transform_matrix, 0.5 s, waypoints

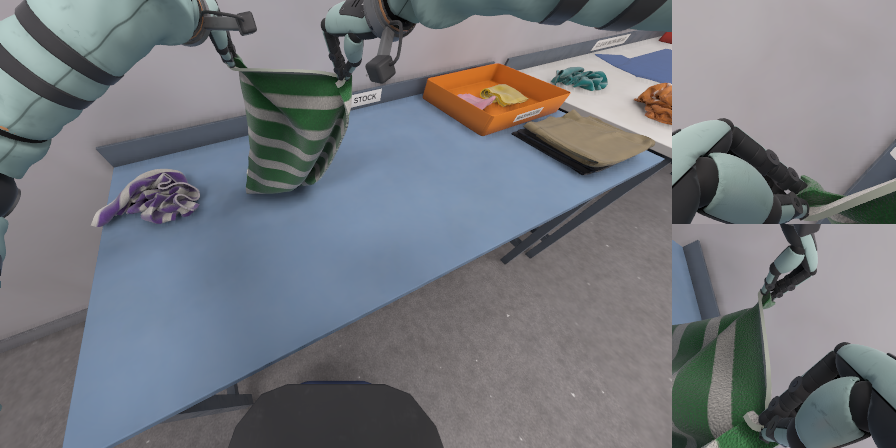R 600 -10 1139, 48 1 -88, 57 76 32, 0, tips 11 33 105, 18 37 104, 3 43 106. L 665 187 1139, 49 -1 -87, -85 -23 -47, 0, tips 12 -32 105, 19 -44 106, 3 -41 105. Base. Head 0 40. Camera 192 0 1278, 60 0 -80, 0 -100 0
right matrix: -0.665 0.569 0.484 0.600 0.655 0.756 0.012 -0.010 -0.359 0.325 -0.875 1.139; gripper: 0.000; thumb: 0.011 0.033 0.105; index: 0.018 0.037 0.104; middle: 0.003 0.043 0.106
left matrix: 0.197 -0.851 0.487 0.665 -0.974 -0.228 -0.006 0.187 0.116 -0.473 -0.874 1.139; gripper: 0.000; thumb: 0.012 -0.032 0.105; index: 0.019 -0.044 0.106; middle: 0.003 -0.041 0.105
base: 0.000 0.000 0.000
head: -0.001 0.701

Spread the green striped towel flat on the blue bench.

right matrix: -0.582 0.581 0.568 0.619 0.705 0.709 -0.003 -0.067 -0.405 0.399 -0.823 1.181; thumb: 0.018 0.072 0.080; index: 0.013 0.014 0.089; middle: 0.004 0.028 0.098
left matrix: 0.208 -0.792 0.574 0.665 -0.966 -0.257 -0.004 0.140 0.151 -0.554 -0.819 1.181; thumb: 0.018 -0.072 0.080; index: 0.014 -0.015 0.089; middle: 0.005 -0.028 0.096
head: -0.002 0.701
